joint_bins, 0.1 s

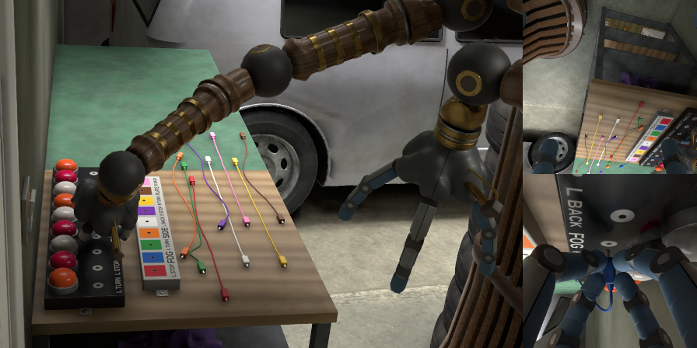R joints 3 69 -90 46 39 -102 81, 845 -153 69, 12 -68 -72, 79 -38 49, 17, tips 0 -18 179, 17 0 179, 1 18 179, -19 -1 179. L joints 98 97 -84 143 -75 78 103, 394 368 322, 5 -20 -98, 53 83 -15, 195, tips 0 110 179, 110 0 179, 0 -110 179, -110 0 179. Torso joints 452. Base. Camera 891 1336 885, -23 -88 -42, -97 21 10

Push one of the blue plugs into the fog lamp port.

128 128 128 128 128 128 128 3 128 128 128 128 128 128 128 128 128 128 128 128 128 128 128 128 128 128 128 255 128 128 128 128 128 128 128 128 128 128 128 128 128 128 128 128
